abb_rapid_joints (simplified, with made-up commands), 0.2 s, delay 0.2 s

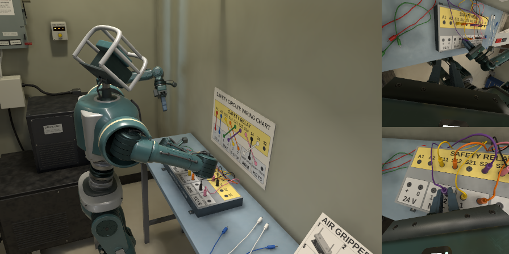R joints 69 13 -104 114 21 -77 88, 399 69 945, 60 29 -74, 43 -90 -1, 12. L joints 80 85 -69 104 122 -89 10, 385 347 1145, 1 -53 -85, -20 -83 52, 21. Torso joints 490. Base. Camera -130 -1184 1774, 37 83 -42, 92 -39 3
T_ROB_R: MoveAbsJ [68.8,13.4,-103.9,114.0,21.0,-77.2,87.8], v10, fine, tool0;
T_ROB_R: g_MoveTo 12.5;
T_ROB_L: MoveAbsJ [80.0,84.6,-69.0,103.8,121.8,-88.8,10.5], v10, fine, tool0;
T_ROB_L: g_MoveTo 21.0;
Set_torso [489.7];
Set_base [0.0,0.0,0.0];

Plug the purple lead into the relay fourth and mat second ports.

T_ROB_R: MoveAbsJ [68.5,13.4,-103.9,113.3,20.8,-76.5,87.6], v20, fine, tool0;
T_ROB_R: g_MoveTo 0.3;
T_ROB_L: MoveAbsJ [80.0,84.2,-69.1,103.7,121.5,-89.0,10.8], v10, fine, tool0;
Set_base [-0.1,-0.1,0.0];
